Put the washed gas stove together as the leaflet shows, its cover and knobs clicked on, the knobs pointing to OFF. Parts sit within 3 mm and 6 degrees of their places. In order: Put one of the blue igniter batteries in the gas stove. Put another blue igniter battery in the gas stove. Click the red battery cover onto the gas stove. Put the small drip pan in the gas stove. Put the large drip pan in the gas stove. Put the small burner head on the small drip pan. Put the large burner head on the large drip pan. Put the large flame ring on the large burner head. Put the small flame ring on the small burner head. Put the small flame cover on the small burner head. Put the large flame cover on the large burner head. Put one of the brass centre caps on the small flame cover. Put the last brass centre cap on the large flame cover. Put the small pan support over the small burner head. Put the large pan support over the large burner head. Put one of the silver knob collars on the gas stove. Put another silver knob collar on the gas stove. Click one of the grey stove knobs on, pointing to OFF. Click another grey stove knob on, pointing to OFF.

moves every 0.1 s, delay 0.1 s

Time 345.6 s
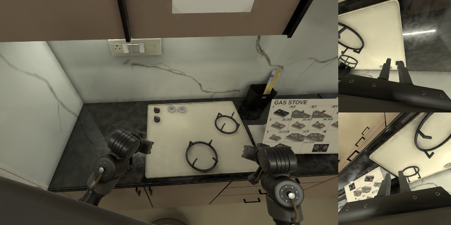C550 R587655329519587545408499539022e584643236 L482655334517587546408498538022e428646257

R490518563495511503500 L564519488494512502500
R490518562495512504500 L565519488494513502500
R490518562496511503500 L563518488495513502500
R490518561496511503500 L562518488495512502500
R491516555496510503500 L555516490495510502500
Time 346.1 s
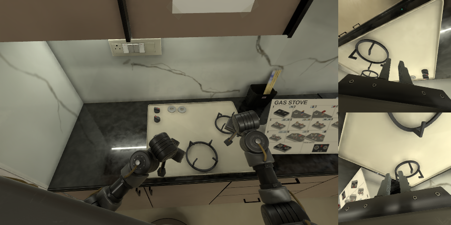C550 R583664358522591534417499555022e584634262 L511664329521591535417498555022e441645266

R492513547496509503500 L547514491496509502500
R493510538497507502500 L537510492497507501500
R494507529499505501500 L528507493497506500500
R496504516500502501500 L516504496
hold
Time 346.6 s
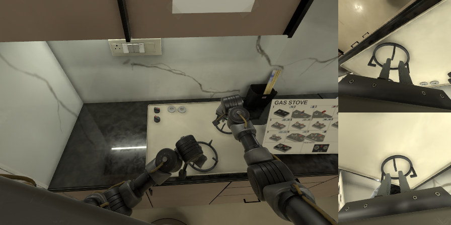C550 R579670379523594526425500566022e575617287 L532671325523594525425500566022e458642271

R500500500500500500500
L499499500500500500500
hold
hold
hold
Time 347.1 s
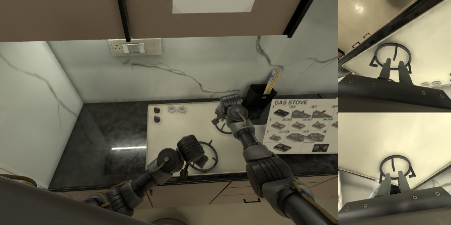C550 R579670379523594526425500566022e575617288 L532670325523594526425500566022e458642271

R501511499 L501512500
R501522499 L501523500
R500528499 L500528500
R499525500 L500525500
R499520500 L500520500
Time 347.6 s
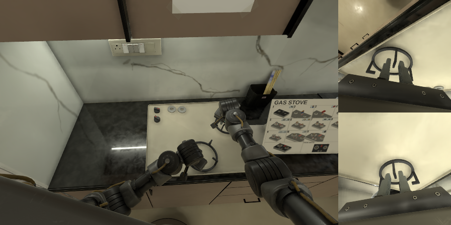C550 R580680379523594525425500566022e573616288 L532680325523594526425500566022e455643272

R500514500 L500514500
R500509500 L500509499
R500506500 L500507499
R500504500 L500504500
R500502500500501500478 L500502500500500500478
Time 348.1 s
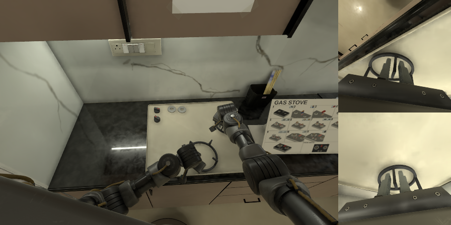C550 R580685379523594526425500566022e572615289 L532686325523594526425500566022e453643273

hold
R500500500
hold
hold
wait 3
R500488499
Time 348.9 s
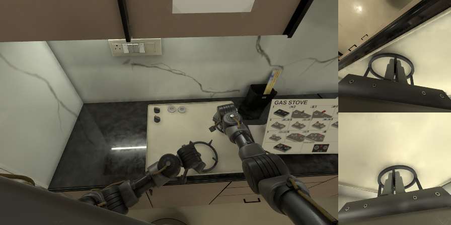C550 R580685379523594525425500567006e572615290 L532686325523594526425500566006e453643273

R501476497501499500500 L500498500
R503468486503496499500 L500490500
R505468471504494498500 L500480500
R506471455504492497500 L490470501502497499500
R508472445505491497500 L472465503505493498500
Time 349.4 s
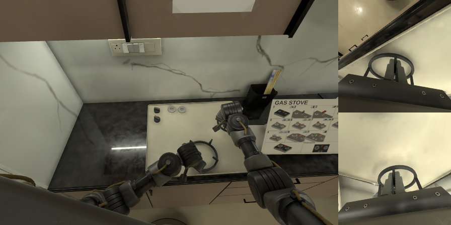C550 R581673371522593530421499562006e579627274 L532681325522594525425500566006e454643271

R508475438505490497500 L454466508506490497500
R507475438505490497500 L443471510506490496500
R507476438505490496500 L438475511506489496500
R509476438506489496500 L437475511506489497500
R509476439506488497500 L438475511506489497500
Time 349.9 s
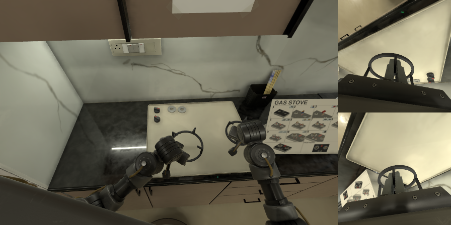C550 R585662343520589540412498548006e587639249 L510667329521591535416499554006e440645267

R509476439505489497500 L438475511506489497500
R507478444504490497500e474510447 L438475511506489497500
R506480452504491497500e469507455 L438475511506489498500
R505484462504492498500e471504465 L443478510506490498500
R505488470503494498500e479501473 L450480510506491498500
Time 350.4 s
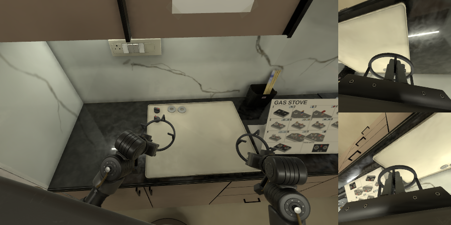C550 R589650312514584552404499528006e573646217 L475654335517586548406500534006e427645253

R504493481502497499500e488500483 L461484508505492499500
R503496491501499499500e496500492 L469486506504494499500
Re499500498 L480491504503497499500
L491495502
L497498501
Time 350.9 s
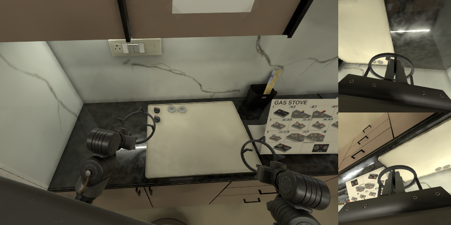C550 R590648305513584553403500524006e570646213 L459648338514583553403501525006e425645250

R500499500
R500499500502500500500
L500498499502499500500
hold
R500498499
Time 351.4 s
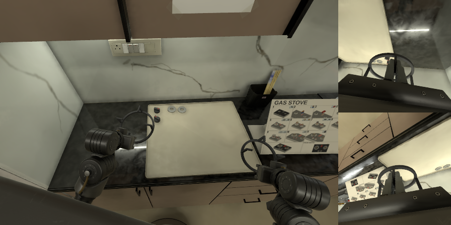C550 R590648305513583554403499524006e570646213 L459648338513583554403500524006e424645250

hold
B500500498
B500500492
B500500484
B500500475
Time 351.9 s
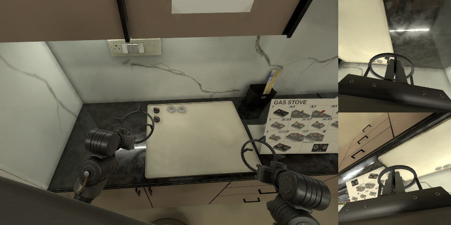C550 R590648305513583554403500524006e570646213 L459648338513583554403500524006e424645250

L501498500 B500500468
R501499499 L502498500502501500500 B500500461
B500500454
R500499498 B500500447
B500500441
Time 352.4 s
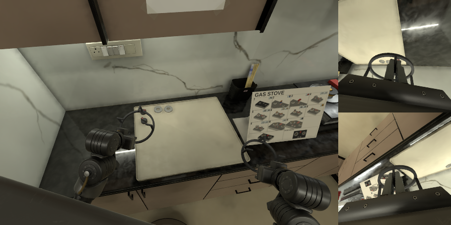C550 R590648305513583554403500524006e570646213 L459648338513583554403499525006e424645250

B500500435
R501498499 B500500430
L501498500 B500500426
B500500422
B500500418
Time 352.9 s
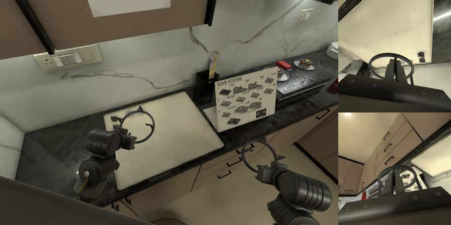C550 R590648305513583554403500524006e569646210 L459648338513583554403499525006e425645252

B500500415
B500500414
B500500413
B500500412
B500500413
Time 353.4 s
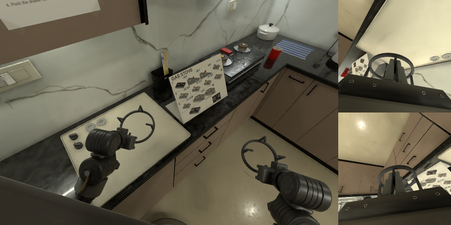C550 R590648305513583554403499524006e569646210 L459648338513583554403499525006e425645252

B500500414
B500500415
B500500418
B500500422
B500500426
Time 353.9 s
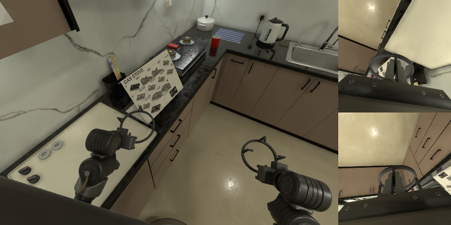C550 R590648305513583554403499524006e570646212 L459648338513583554403499525006e424645250

B500500430
B500500435
B500500441
L499499499 B500500446
R499499500 B500500453
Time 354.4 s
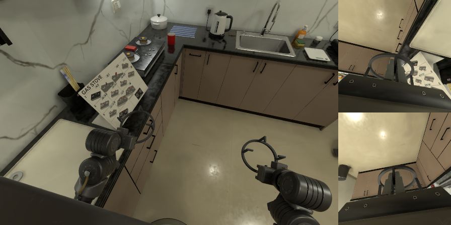C550 R590648305513583554403499524006e569646211 L459648338513583554403499525006e425645251

B500500461
L499498499 B500500467
B500500475
R499498500 B500500483
L498498499 B500500491
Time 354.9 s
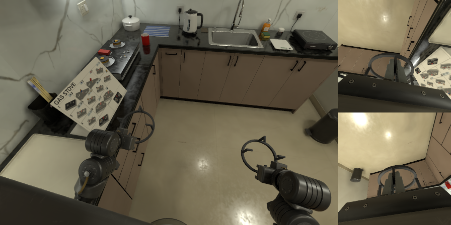C550 R590648305513583554403499524006e569646212 L459648338513583554403499525006e424645250

hold
hold
L500498500501499499500
hold
hold
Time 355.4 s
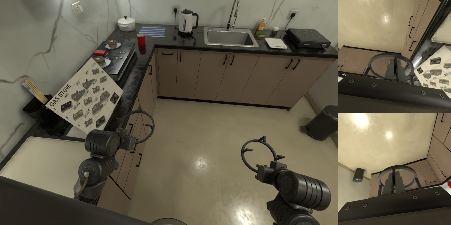C550 R590648305513583554403500524006e570646213 L459648338513583554403500524006e424645250

hold
B501500500
B504500500
B508500500
L500499500 B512500500
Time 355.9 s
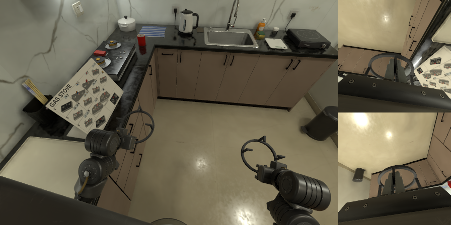C550 R590648305513583554403500524006e570646213 L459648338513583554403500524006e424645250

B517500500
B521500500
B525500500
B529500499
B533500499
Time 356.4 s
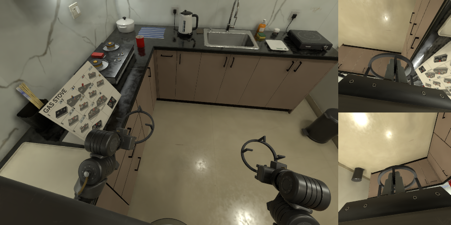C550 R590648305513583554403500524006e570646213 L459648338513583554403500524006e424645250

B537500500
B541500500
B545500500
B549500500
B552500500
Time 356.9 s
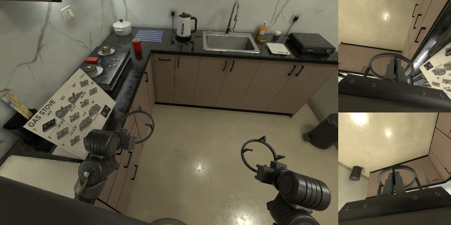C550 R590648305513583554403500524006e570646213 L459648338513583554403500524006e424645250

R500499500 B555500500
B558500500
B561500500
B563500499
B566500499
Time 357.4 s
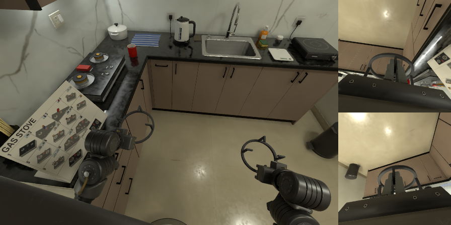C550 R590648305513583554403500524006e570646213 L459648338513583554403500524006e424645250

B568500499
B570500500
B572500500
B575500500
B575500500
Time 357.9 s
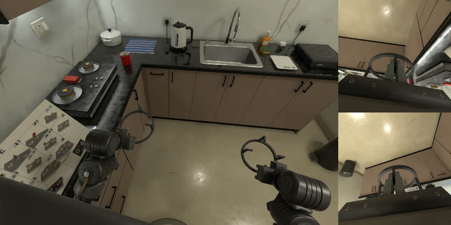C550 R590648305513583554403500524006e570646213 L459648338513583554403500524006e424645250

B576500500
B577500499
B577500499
B578500500
B578500500
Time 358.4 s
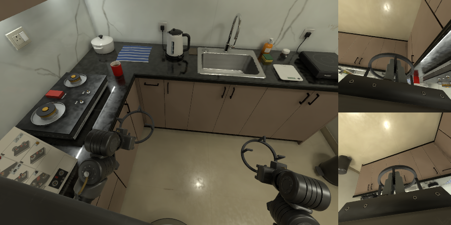C550 R590648305513583554403500524006e569646209 L459648338513583554403500524006e423645246

B579500500
B578500499
B579500499
B578500499
B576500500
